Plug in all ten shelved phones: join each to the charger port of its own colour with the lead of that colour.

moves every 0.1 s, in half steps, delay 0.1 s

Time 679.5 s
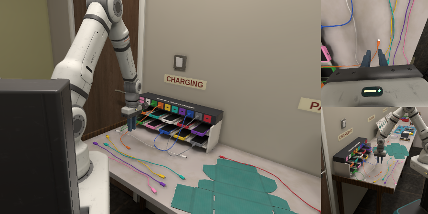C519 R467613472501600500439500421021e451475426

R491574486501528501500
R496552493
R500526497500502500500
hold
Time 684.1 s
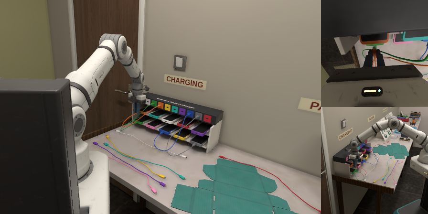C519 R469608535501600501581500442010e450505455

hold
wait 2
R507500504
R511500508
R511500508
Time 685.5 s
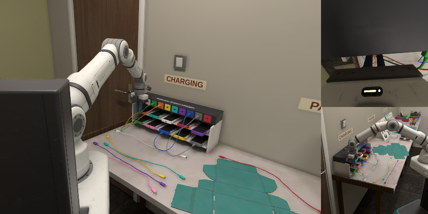C519 R472608538500600500581500442010e452510457

hold
R504500504
R500498500501500499510
hold
hold
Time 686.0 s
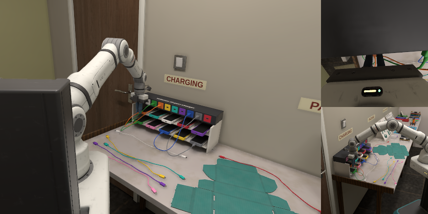C519 R472608538500600500581500442015e452509456

hold
hold
hold
R497482497
R491466494500496500500
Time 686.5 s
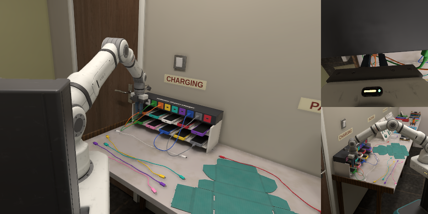C519 R471607538501600500581500442020e452508456

R476456485500476500500
R456462473500454500503
R442480465500434500500
R438500461499422501500
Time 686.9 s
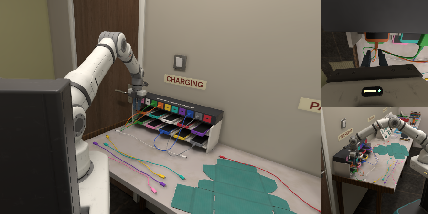C519 R465600534501600501592500461020e447499451

R439514462499418501500
R443520463499418501500
R446526466499416501500
R449532469500416500500
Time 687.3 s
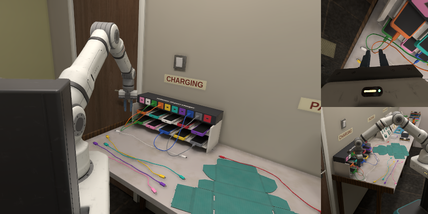C519 R453603526500600500598500519023e442494448

R452542472500416500500
R457552472500418500500
R465566476499422501500
R473574482499432501500
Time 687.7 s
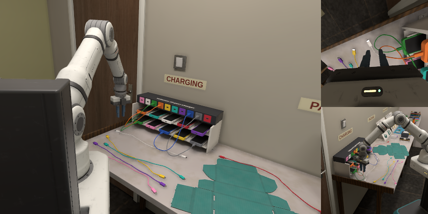C519 R443612520500600501570500571023e437495450

R483566489500456500500
R491548494500482500500
R499524499500496500500
hold
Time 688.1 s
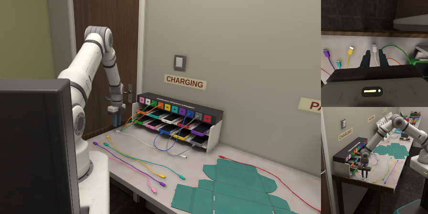C519 R440625518500600500549500587023e436501454

hold
hold
hold
R506506494500502500497
R510516490
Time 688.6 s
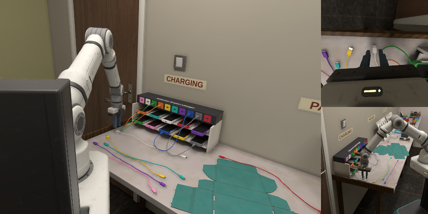C519 R440625519500600500549500587023e436501454

R508528491500502500500
R504534496
R500532500
R500524500
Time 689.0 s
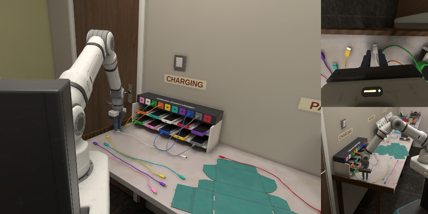C519 R441631517500600500550500587020e437504456

R499514499
R499508499
hold
hold
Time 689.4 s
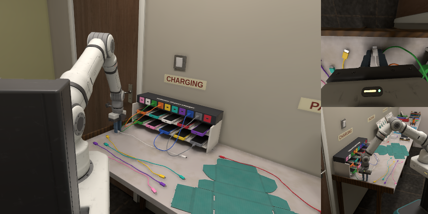C519 R441633517500600500550499587020e437505456

R499508499499500501479
hold
hold
hold
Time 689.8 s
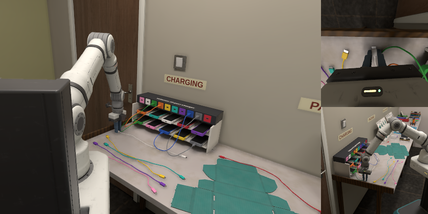C519 R442633518500600501550499587014e437505456

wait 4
R494488492
R489468486499502501500
R472440475500508500500
R457420461500514500500
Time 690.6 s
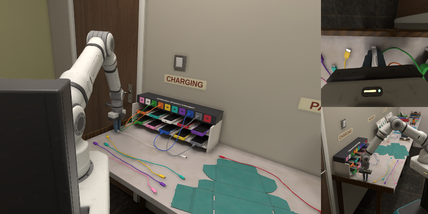C519 R440629516500600500551500586014e436499453

R443410446500522500500
R436410439500526500500
R432410435500530500500
R429412432499532501500
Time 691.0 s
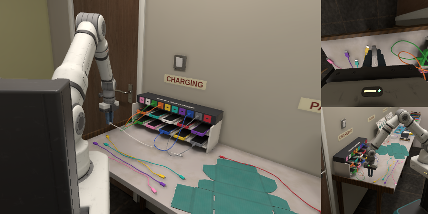C519 R428611505500600501564499577014e429483438

R430414431499536501500
R430416431499538501500
R432414432500540500500
R435410435500540500500
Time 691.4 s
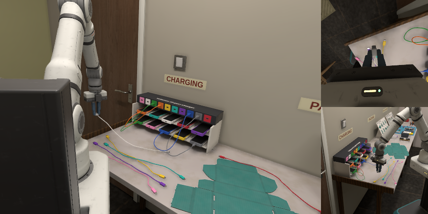C519 R413593490500600501582499557014e423470420

R449410444501540501500
R469414458500536503500
R501424482499532501500
R533436507500530500500
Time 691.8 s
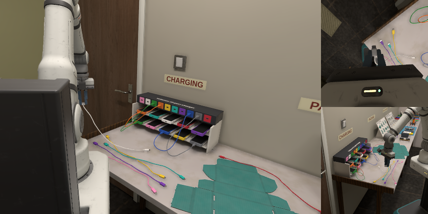C519 R404575480499600502594500533014e423462404

R564462535500534500500
R586484555500538500500
R599506567500540500500
R604518572501542499500
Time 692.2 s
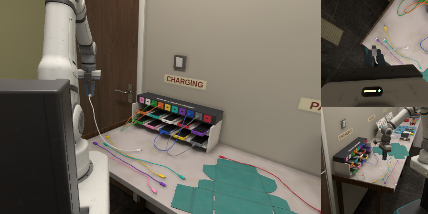C519 R418568487499600502600500509014e428463408

R605524573501542499500
R605526576501542499500
R604530577501540499500
R602534576503538497500
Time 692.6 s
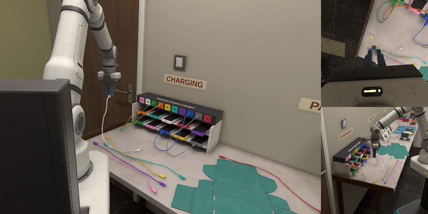C519 R440573503500600502598500478014e436471423

R599536576503536497500
R599538576501534499500
R596542579501530499500
R592546580501526499500
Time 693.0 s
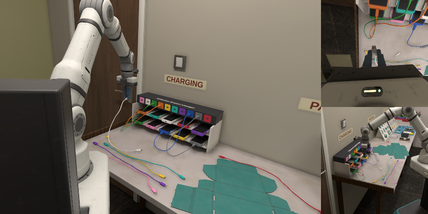C519 R461580518501600502589500454014e446483437

R581544577501522499500
R568540573503516500500
R550528558
R533514541501502499500
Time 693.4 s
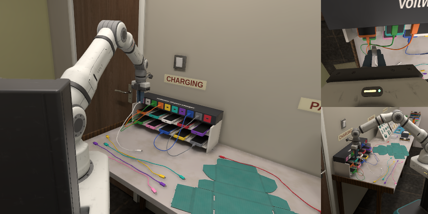C519 R477589534501600502581500442014e454499450

R516504521
hold
hold
hold
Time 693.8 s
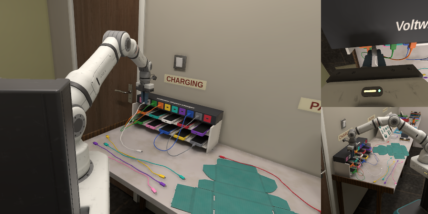C519 R480590538502600503581500441014e455502451

hold
hold
hold
hold
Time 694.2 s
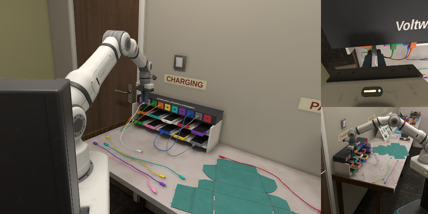C519 R480590538502600503581500442014e455502451

R504500504
R510500507
R511500508
R509498508
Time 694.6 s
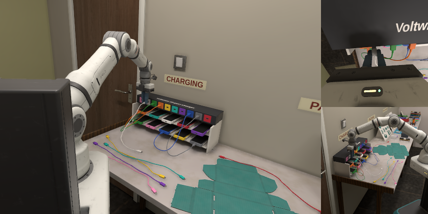C519 R481590539502600503581500442014e456504452

R507498510
R510500513
R513500516
R514500520
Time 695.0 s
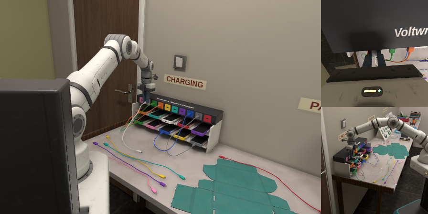C519 R482590540502600502581500442014e457507454

R514502520
hold
R510502513
hold
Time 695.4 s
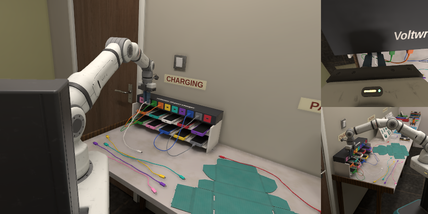C519 R483589541501600501581500442014e457509455

hold
R504500507
R501500501506500497510
R500500500
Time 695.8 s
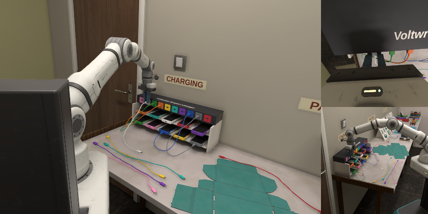C519 R483590541501600502581500442014e457507454

hold
hold
hold
hold
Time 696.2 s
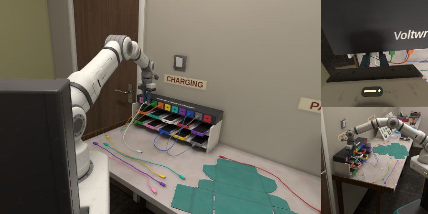C519 R483590541502600503581500442024e456506454

R493482493
R483468480500496500500
R462464453500486500500
R440476427499472501500
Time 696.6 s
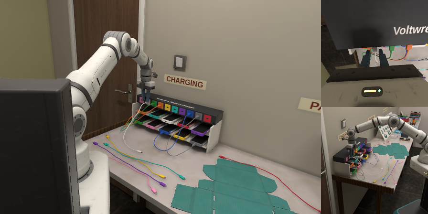C519 R479585537502600504584500445024e454499449

R422488408497458500500
R415500399497448500500
R412508396499440501500
R413514394499436501500
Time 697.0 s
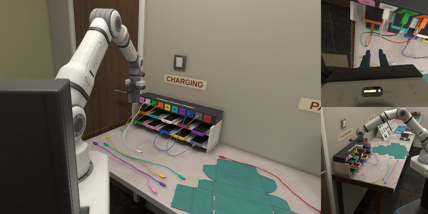C519 R462584517501600503597500478024e445481435

R415516396497432500500
R413518397497428500500
R413522397497424500500
R413526397497424500500
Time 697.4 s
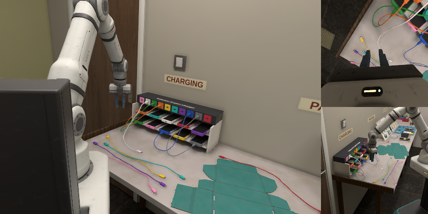C519 R444589495500600503596499529024e437471423

R415530399496424501500
R418536401496426501500
R419544403497428500500
R422552406499432499500
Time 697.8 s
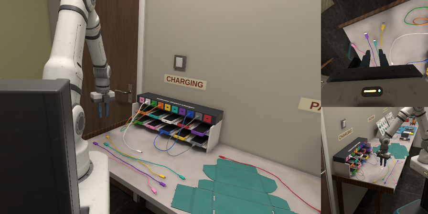C519 R427596474500600501567500574024e430466415

R428566411500438500500
R435580421499444501500
R449592438497452500500
R463594455497462500500
